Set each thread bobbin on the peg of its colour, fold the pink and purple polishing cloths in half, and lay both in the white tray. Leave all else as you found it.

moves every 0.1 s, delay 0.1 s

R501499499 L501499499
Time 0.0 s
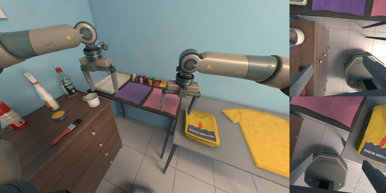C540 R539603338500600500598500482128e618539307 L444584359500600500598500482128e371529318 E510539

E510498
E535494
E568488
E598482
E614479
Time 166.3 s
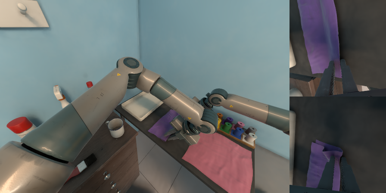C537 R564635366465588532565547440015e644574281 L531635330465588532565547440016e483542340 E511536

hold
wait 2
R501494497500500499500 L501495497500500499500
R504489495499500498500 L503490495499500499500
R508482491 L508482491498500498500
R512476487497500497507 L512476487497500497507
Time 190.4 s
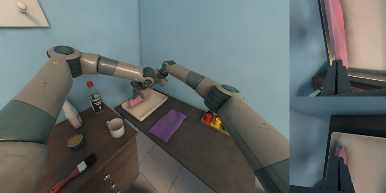C537 R513613429464584541561555443002e576564325 L479614392464584541562554443002e423533345 E511536

R517512484494499495500 L516512484494499495500
R516513484494499495500 L516513485494500495500
R515514484494499495500 L515514485494500495500
R515515484494500495500 L515514485494500495500
R514515485494500495500 L514515485494499495500
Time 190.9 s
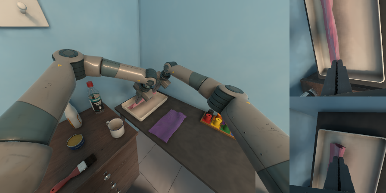C537 R519618423469589534565546440002e579564324 L485619387469589533565545439002e425536346 E511536

R514516486494500495500 L514516486494499495500
R514517486494499495500 L514517487494499495500
R514518487493499494500 L513518487494500495500
R513518487493499494500 L513518488494500495500
R511517488494500495500 L511518488494500495500
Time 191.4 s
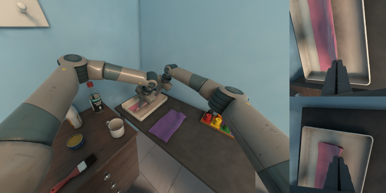C537 R524625418475593526569536437002e580565324 L490626382475593526569536437002e426541348 E511536

R510517489495500496500 L510518490494500495500e503513503
R509516490495500496500 L508516491495500496500
R508514491495500497500 L508514492496499497500
R507511492496500497500 L507511492497499497500
R507508492497500497500 L507508492497500497500
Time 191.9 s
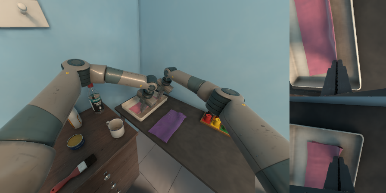C537 R528632415480596519570528435002e578567324 L494633378480596519571528435002e427546349 E511536

R507505493 L506504493
R506502493 L505503494
R504501495499500499500 L504501496499500499500
hold
hold
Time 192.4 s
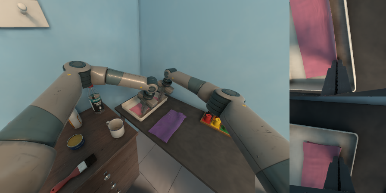C537 R530635413482597517571525434002e579568324 L496635377482597517571524434002e427548349 E511536

hold
hold
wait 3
R500499498500500500512 L500499498500500500512
hold
hold
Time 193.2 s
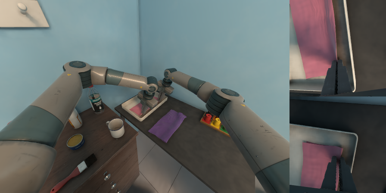C537 R530635413482597516571524434014e578568324 L496635376483597516571524434008e427548349 E511536

L500499499
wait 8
R501494498 L501494499
R501488498 L501489498
R502481497 L502482498
R503475496 L503476496
